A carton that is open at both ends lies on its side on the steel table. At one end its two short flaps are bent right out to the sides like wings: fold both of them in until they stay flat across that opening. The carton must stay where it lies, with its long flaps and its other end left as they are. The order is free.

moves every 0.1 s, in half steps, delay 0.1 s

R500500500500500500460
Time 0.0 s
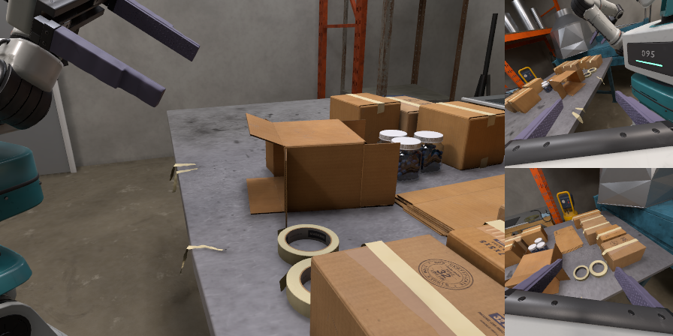C520 R479508372582557501482527405128e431455445 L385517520568532434427516434128e292549540

R508502520499498504460
R519504553498496510460
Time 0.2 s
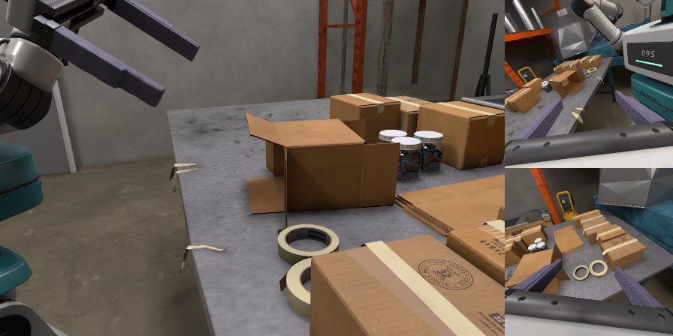C520 R480508372582557501482527405128e431455445 L385517520568532434427516434128e292549540

R530506582495496515500
R536508598494494517460
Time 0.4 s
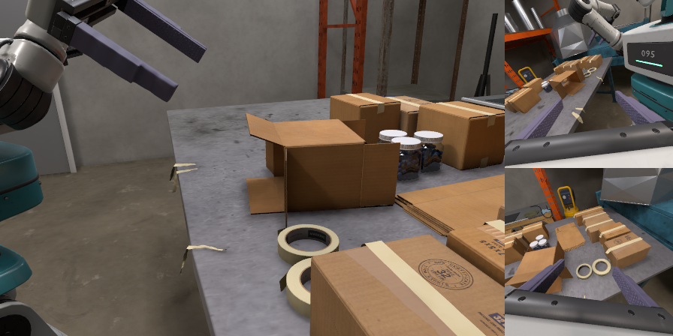C520 R482508379579561501482525405107e431459451 L385517519568532434427516434128e292549540

R538510602494494517460
R536512602494494517460
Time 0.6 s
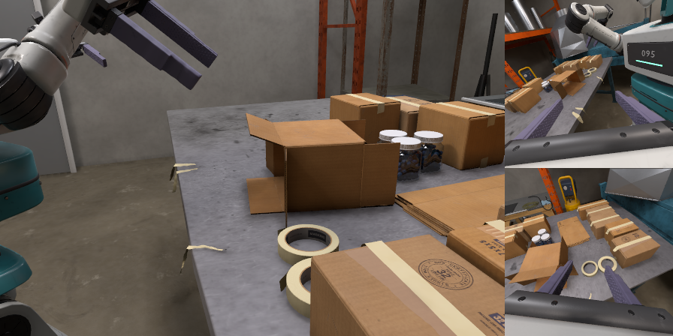C520 R486509390575566501482521404068e430468462 L385518520568532434427516434128e292549540

R535512604495494515460e491602563
R535514604495494513462e491600553
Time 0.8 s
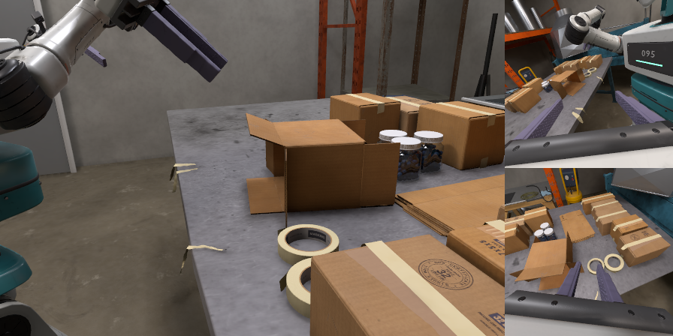C520 R490511402570571501483518403028e427479470 L385517520568532434427516434128e292549540

R535518604496494511500e489596541
R533518603496494509500e487590532
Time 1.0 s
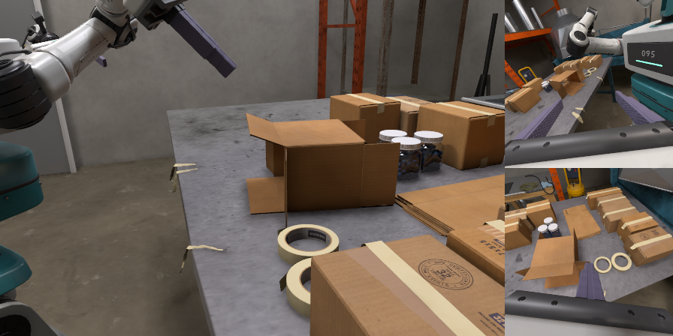C520 R494512413567575500484514402000e426490476 L385517520568532434427516433128e292549540

R531520603494496507500e489592522
R531522603495498503500e497600514
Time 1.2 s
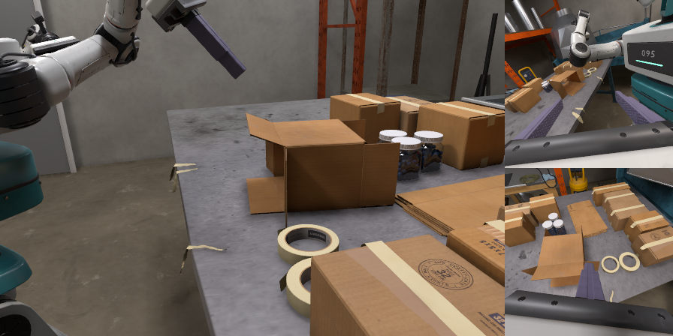C520 R498515424564577499485512402000e425501480 L385517520568532434427516434128e292549540

R529526602496498501500e501598506 Le500500500
R527530602498496502500e500590500
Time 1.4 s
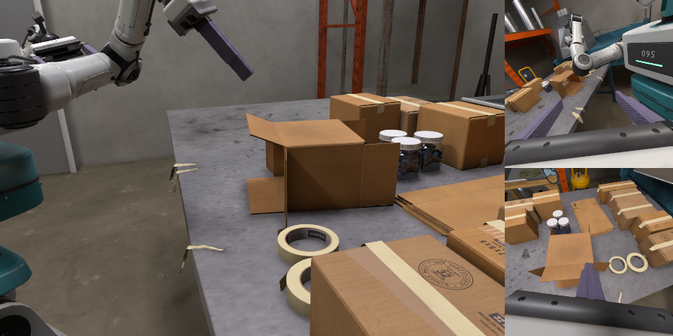C520 R501518436563578497485509402000e424512482 L385518520568532434427516433128e292549540

R525534602498496502500e501582494
R523536601496498501500e498570491
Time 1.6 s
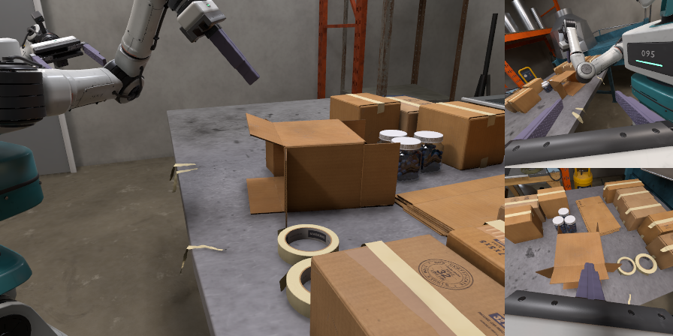C520 R504521447562579497486507401000e424522482 L385517520568532434427516434128e292549540

R521536601496498501500e498560489
R521538601498498502500e496546491
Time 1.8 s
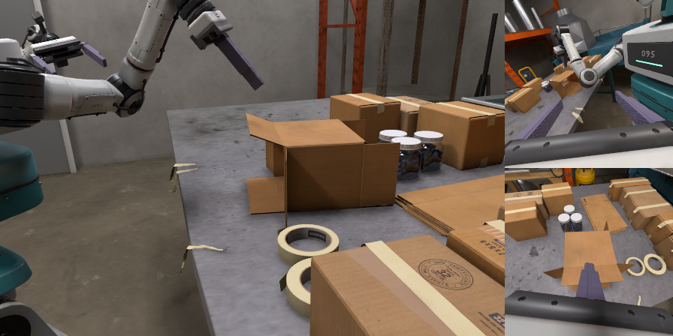C520 R506526458561579495486505401000e423530481 L385517520568532434427516434128e292549540

R520540598498498500500e501544488
R520540600497496497500e496536491
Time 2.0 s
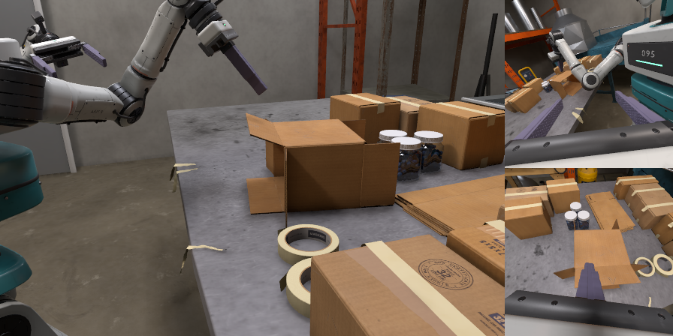C520 R508531469560580494486503401000e423536480 L385517520568532434427516434128e292549540

R520542598e502530490
R520542600498498498500e506522491
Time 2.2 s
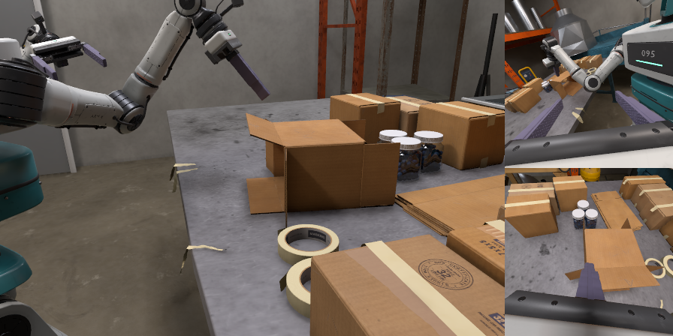C520 R510536480561579493487501401000e423540479 L385518520568532434427516434128e292549540

R517534583499498496500e503512495
R513524562499498496500
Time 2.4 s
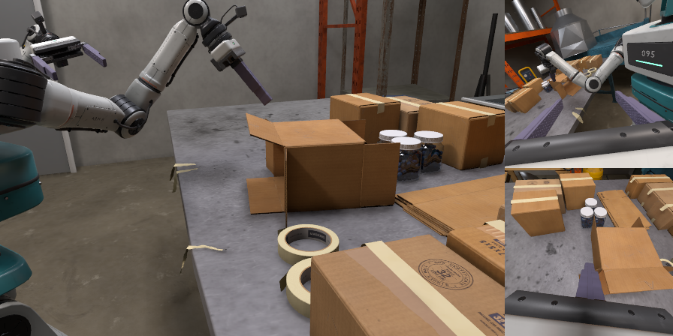C520 R512541491561579492487500401000e423543478 L385517520568532434427516434128e292549540

R509510537
R503502513
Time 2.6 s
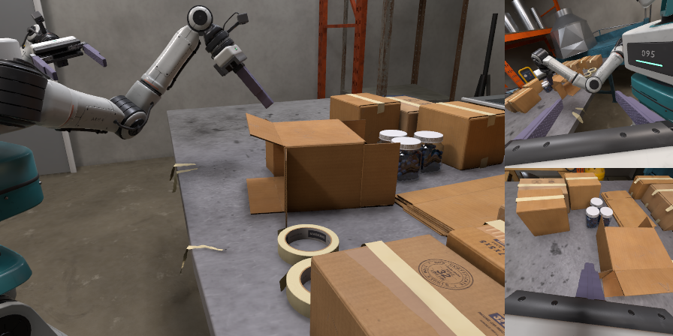C520 R513543496562578492488499401000e423543477 L385517520568532434427516434128e292549540

R502498502
hold
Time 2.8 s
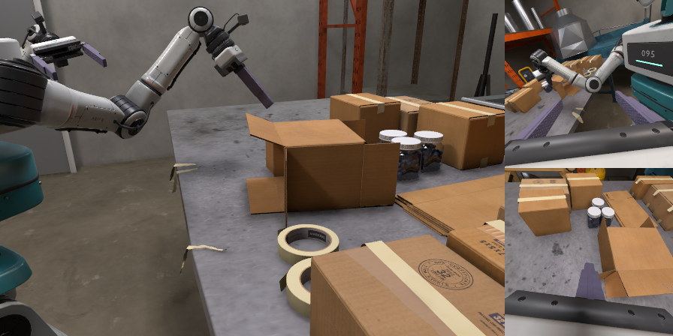C520 R513543497562578492488500401000e423543478 L385517520568532434427516434128e292549540

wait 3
R502498498
hold
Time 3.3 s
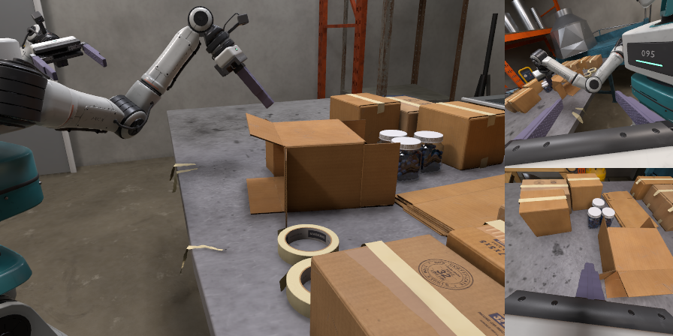C520 R513543497562578493488500401000e423543478 L385517520568532434427516434128e292549540

hold
hold
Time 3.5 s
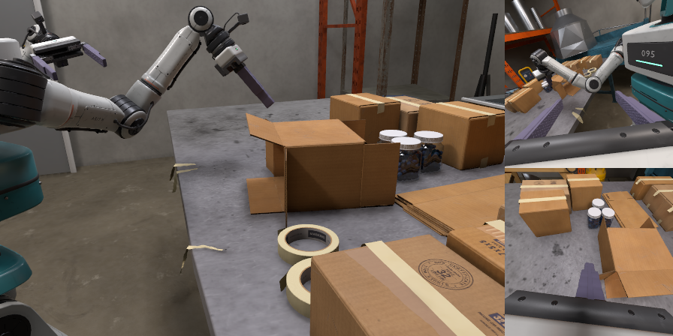C520 R513543497562578493488500401000e423543478 L385517520568532434427516434128e292549540

R500498500e507506495
Re519512490
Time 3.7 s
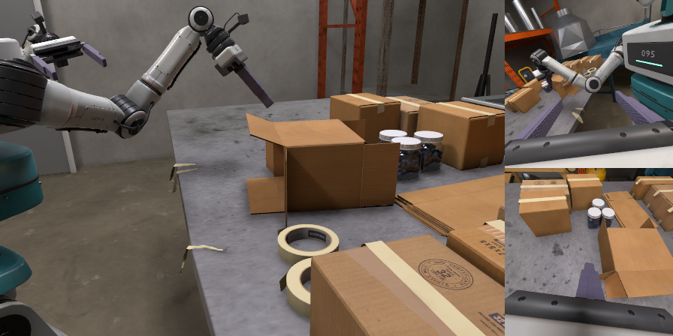C520 R513543497562578493488500401000e423543478 L385517520568532434427516434128e292549540

Re523516487
R515520497e524522483
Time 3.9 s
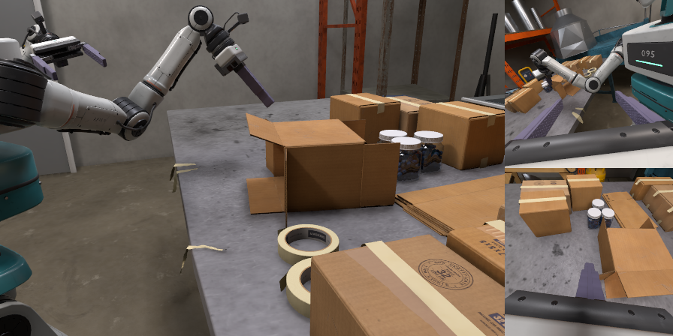C520 R513543497562578493488500401000e425544477 L385517520568532434427516434128e292549540

R539554492e521532478
R558576488
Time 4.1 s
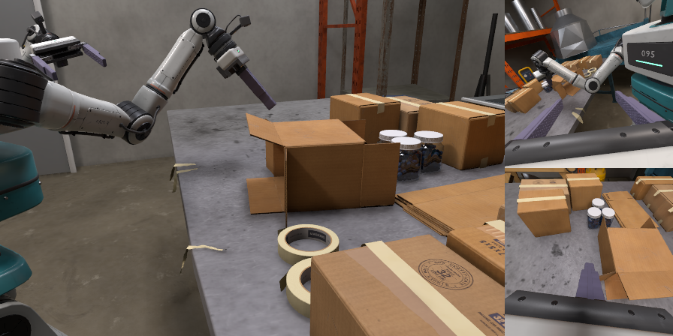C520 R516546497562578492488500401000e428546475 L384517520568532434427516434128e292549540

R564582487
R535562489
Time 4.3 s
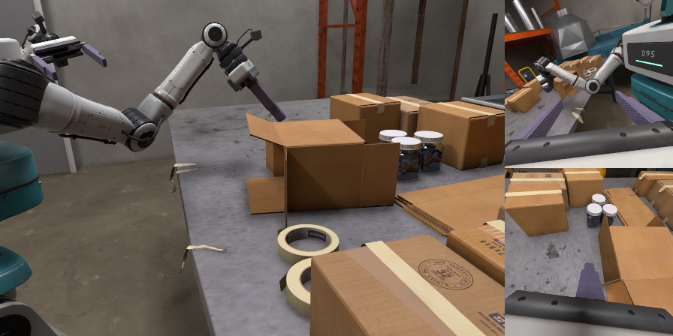C520 R522555495562578492488500401000e430550472 L385517520568532434427516434128e292549540

R483526494
R447500501
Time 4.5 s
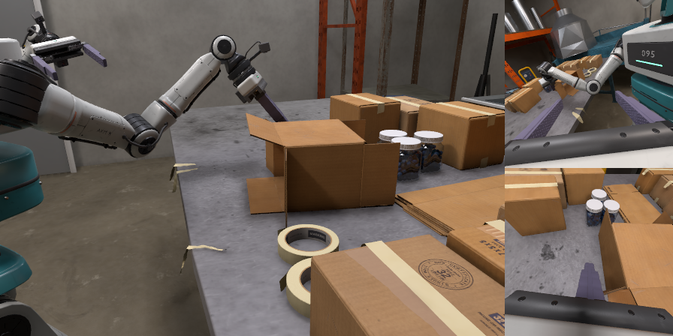C520 R525561494562578492488500401000e431553470 L385518520568532434427516434128e292549540

R438494503
R435496496e459524499
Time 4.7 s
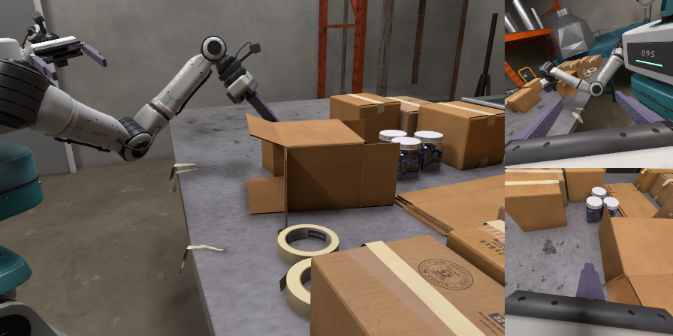C520 R518560494562578493488500401000e427555471 L384517520568532434427516434128e292549540

R425494486498502498500e466536487
R424502474499500496500e474552470
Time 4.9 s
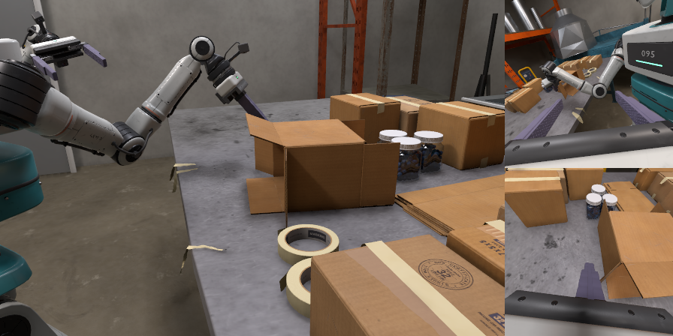C520 R511560494563577493488500401000e422558471 L385518520568532434427516434128e292549540

R432522455499496494500e474570449
R452540437497494493500e470576438
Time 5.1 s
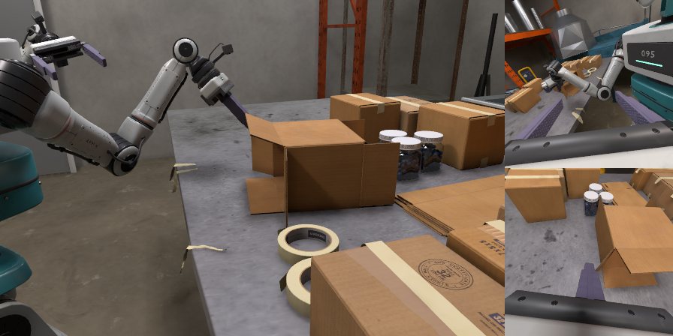C520 R502560490565576493489501401000e419563467 L384517520568532434427516434128e292549540

R471548424497492495500e465572433
R495550419499490496500e473562433
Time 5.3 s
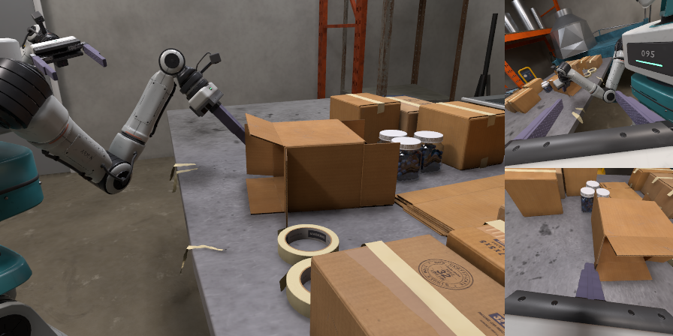C520 R498565483567574495492500400000e415572461 L385517520567532434427516434128e292549540

R519546418499488496500e487552434
R542536429499488496500e498534451
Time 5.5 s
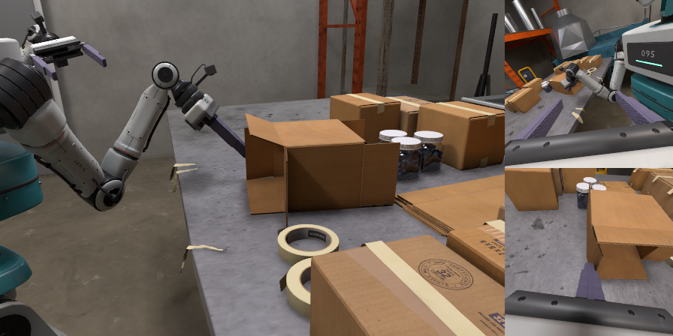C520 R498570474569573498496501400000e412579453 L384518520568532434427516434128e292549540

R560524447499488494500e513518466
R560514466499492494500
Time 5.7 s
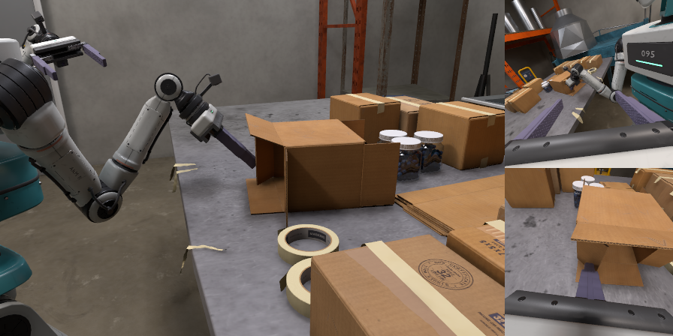C520 R503574467570571501501500400000e412583447 L385517520568532434427516434128e292549540

R543506482499494496500
R524502495
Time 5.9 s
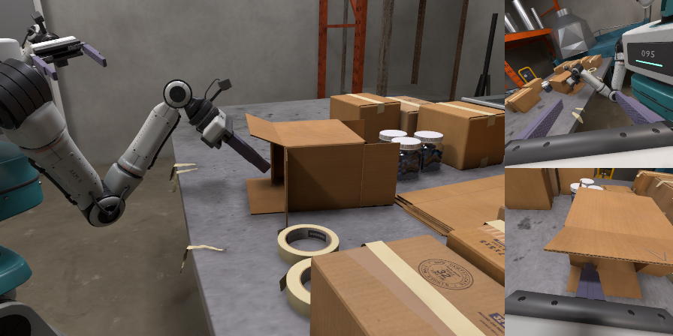C520 R510575464572570503504500400000e414584444 L385517520568532434427516434128e292549540

hold
hold
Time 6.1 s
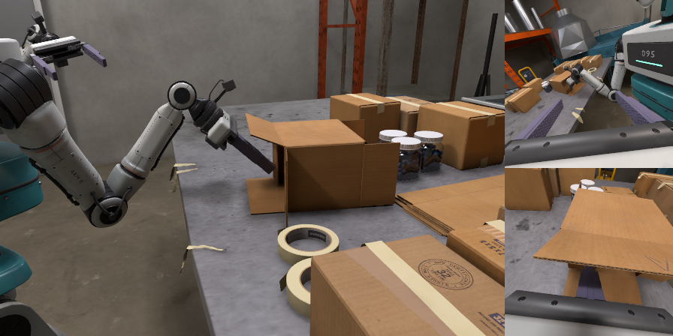C520 R512575463572569504505500400000e416584444 L385517520568532434427516434128e292549540

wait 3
R500502502
hold
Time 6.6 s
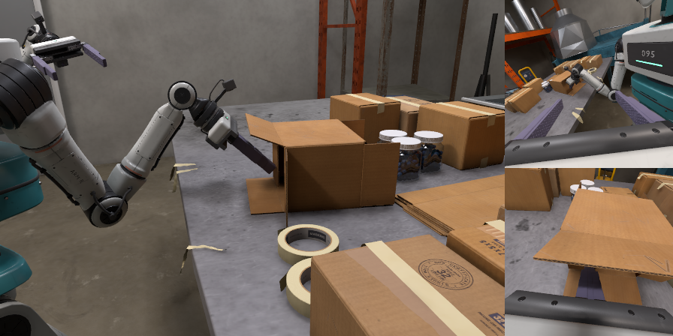C520 R512575463572569504505500400000e416584444 L385517520568532434427516434128e292549540

hold
hold
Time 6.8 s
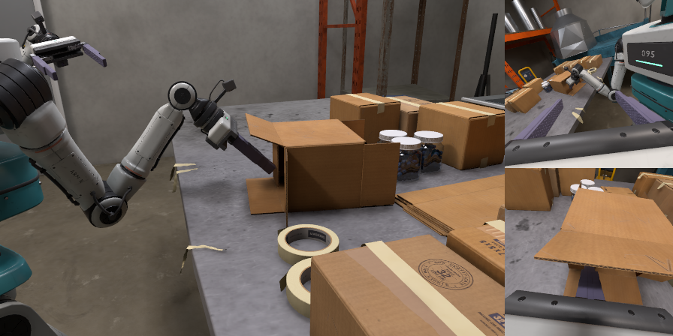C520 R512575464572569504505500400000e416584444 L385517520568532434427516434128e292549540

R490488469501494506500
R481478437499488514500e516484522
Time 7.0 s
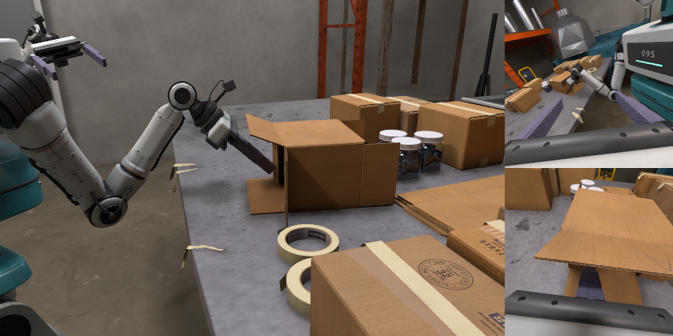C520 R511575463571570504506500400000e416584444 L385517520568532434427516434128e292549540

R480478412498486518500e519470543
R480488402496486520500e533462546
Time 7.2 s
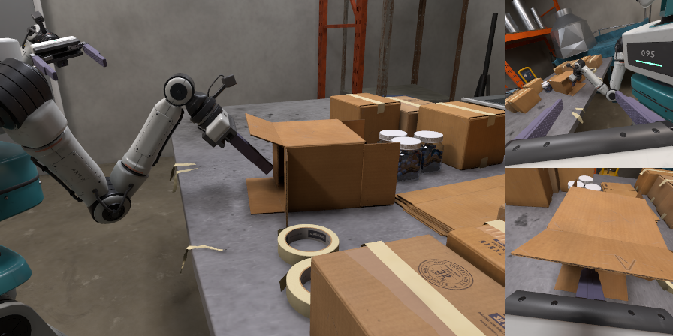C520 R509572454567574507511500401000e418583445 L385517520568532434427516434128e292549540

R485492399496484520500e555456540
R491488400496484518500e570430556
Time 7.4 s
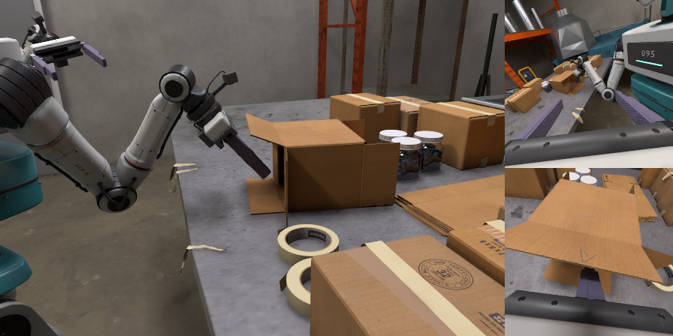C520 R507571443561578510517500401000e421579450 L384518520568532434427516434128e292549540

R493476407495484513500e575386581
R494464415496484511500e585350580
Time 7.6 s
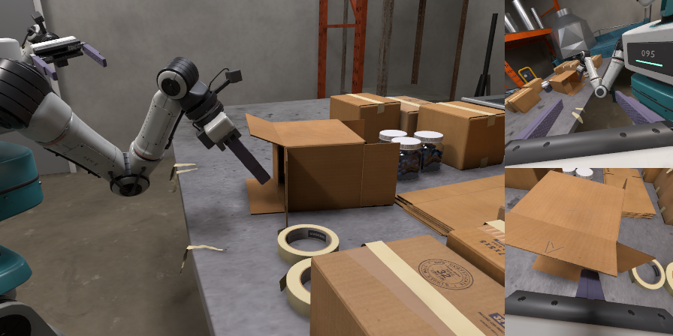C520 R506570432556582513523500403000e428572456 L385518520568532434427516434128e292549540

R493448427496480509500e595326553
R496426440497474505500e593314524
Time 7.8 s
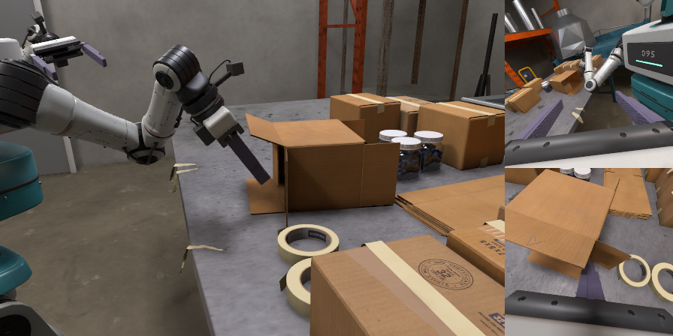C520 R506565424552584517530500405000e438556465 L385517520568532434427516434128e292549540

R504408452498470502500e580314497
R513400460498468500500e565326471 Le500500500
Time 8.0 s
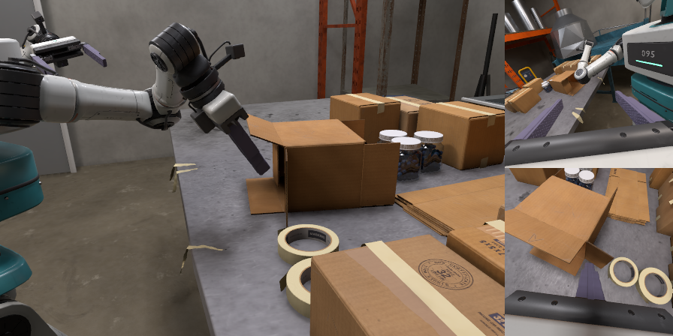C520 R506556418549584522540501408000e448536468 L385517520568532434427516434128e292549540

R530418457498466500500e554350450
R552452450500464500500e550370429
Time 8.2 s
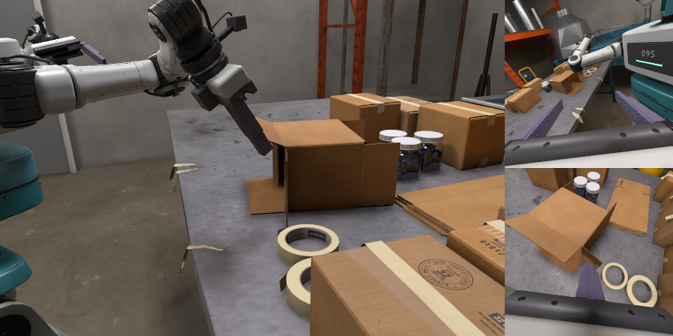C520 R508545414546584528551500414000e456517465 L384518520568532434427516434128e292549540

R560482449500468498500e541398425
R552500458500478498500e528434436
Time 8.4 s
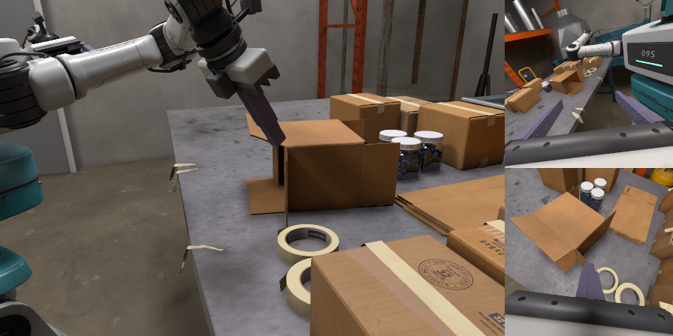C520 R514541408541584535563501422000e461502457 L385517520568532434427516434128e292549540

R534506475498488498500e517468459
R514504491498496498500e505488485
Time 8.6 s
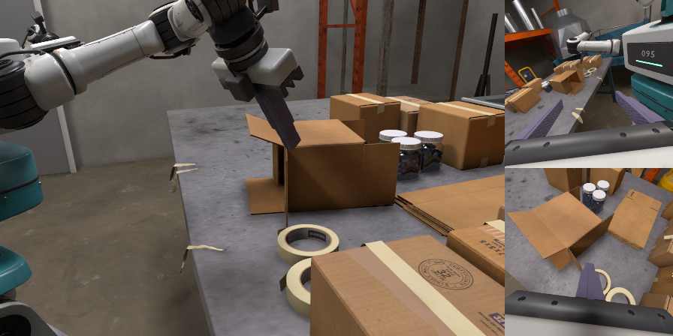C520 R519542404539584538569501427000e465494449 L385517520568532434427516434128e292549540

R504502499
hold
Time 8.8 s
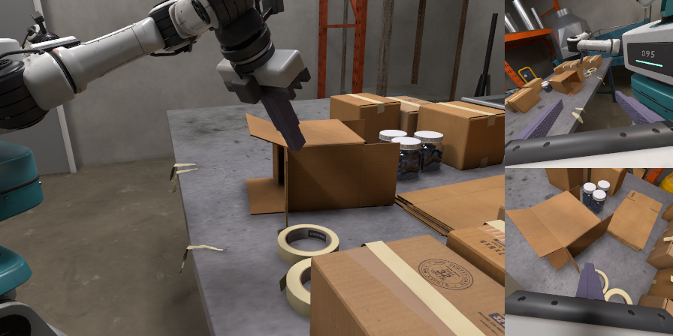C520 R520542403539584538570500428000e466492447 L385517520568532434427516434128e292549540

hold
R519536516e490488508
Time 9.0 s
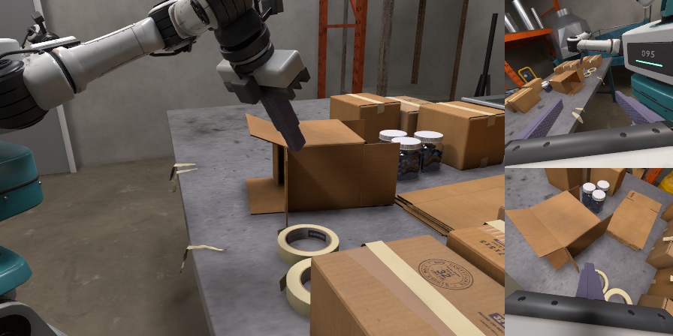C520 R520542403539584538569500428000e465492447 L385517520568532434427516434128e292549540

R538572535e483480511
R544584544e491502512
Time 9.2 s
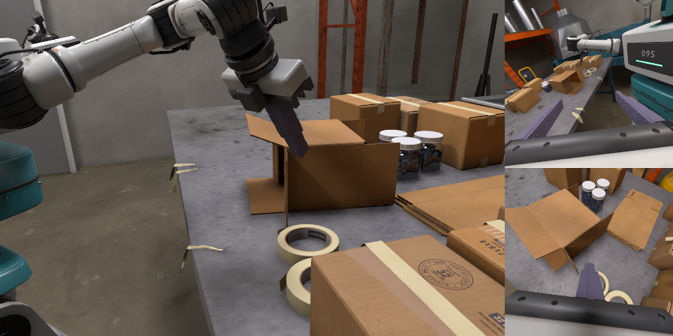C520 R523548406539584538569500428000e465491448 L384517520568532434427516434128e292549540

R535578538e501526515
R493546513
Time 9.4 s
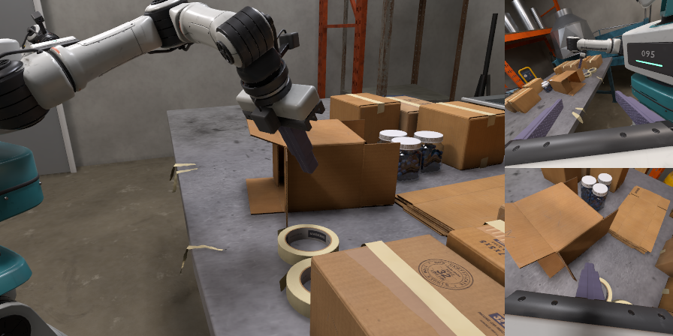C520 R527557410539584538569500428000e464491449 L385517520568532434427516434128e292549540

R445510488
R421492487
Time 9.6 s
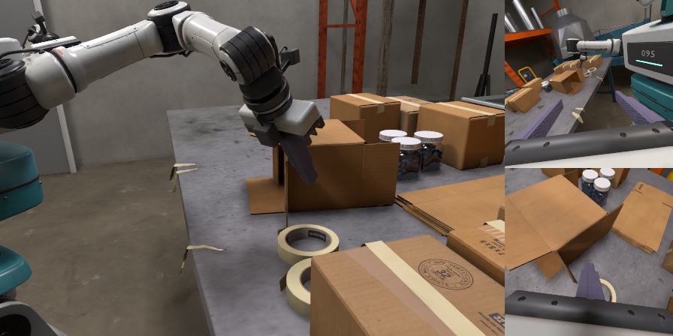C520 R525561411539584538569500428000e464493451 L385518520568532434427516434128e292549540

R420494501502500498500
R426510523505500497500
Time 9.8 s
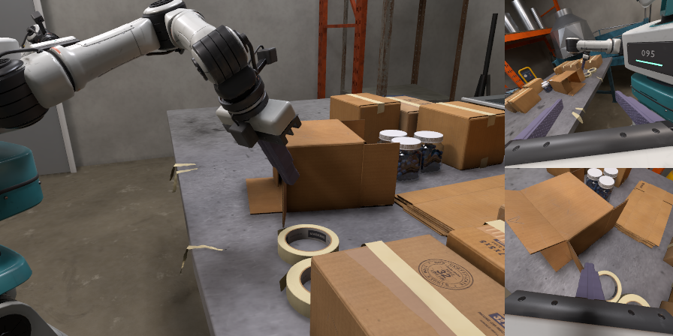C520 R516560410540583538569499428000e462492453 L384517520568532434427516434128e292549540

R431526545508504493500
R448540562508508491500
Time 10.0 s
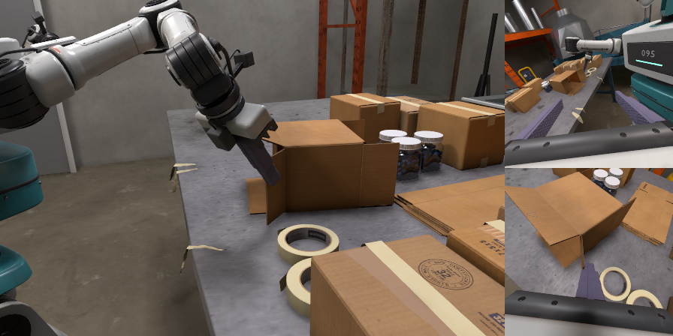C520 R508562413542582539568500427000e459492456 L385517520568532434427516434128e292549540

R468546573508510491500
R492546578510510492500
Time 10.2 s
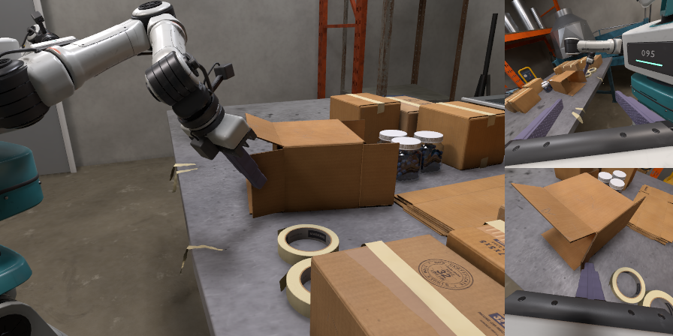C520 R503566421547579540566499424000e453493462 L384517520568532434427516434128e292549540

R512542578510512492500
R533534575508512490500e447514538
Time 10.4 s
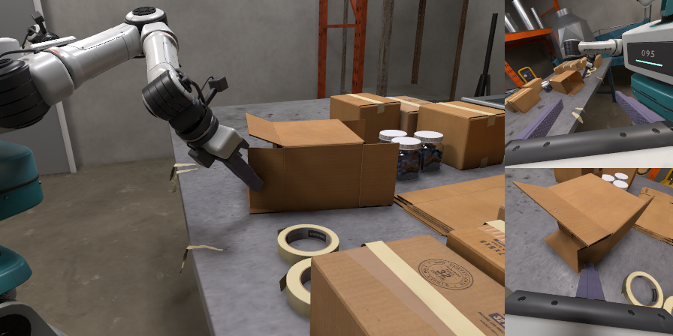C520 R503571429551575541562500422000e447495468 L385517520568532434427516434128e292549540

R543524568506512489500
R541512546506508493500
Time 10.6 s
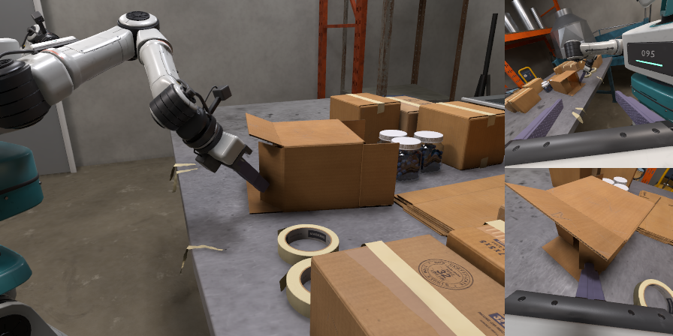C520 R507575437556572540558500419000e441497472 L385518520568532434427516434128e292549540

R530504523505504497500
R517500506502502498500
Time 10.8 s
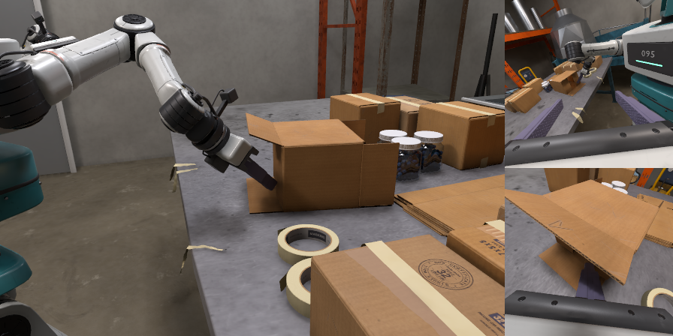C520 R511576441559570540556500417000e438498474 L384517520568532434427516434128e292549540

hold
hold
